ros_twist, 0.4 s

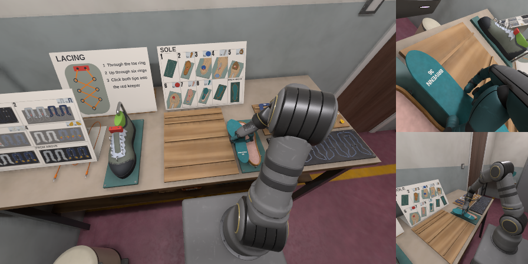R 375 -73 50, 0 0 -100, -1 100 0, 27, tips 14 13 91, 13 67 92, 5 38 53. Base. Camera 13 150 647, 59 -7 -80, -12 -99 0

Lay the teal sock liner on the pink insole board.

twist: {linear: {x: 0.004, y: -0.077, z: -0.026}, angular: {x: 0.00, y: 0.00, z: 0.00}}
gripper: {position: 0.012}
thumb: {thumb_x: 0.000, thumb_y: 0.000, thumb_z: 0.000}
index: {index_x: 0.000, index_y: 0.000, index_z: 0.000}
middle: {middle_x: 0.000, middle_y: 0.000, middle_z: 0.000}
cmd_vel: {linear: {x: 0.000, y: 0.000}, angular: {z: 0.000}}
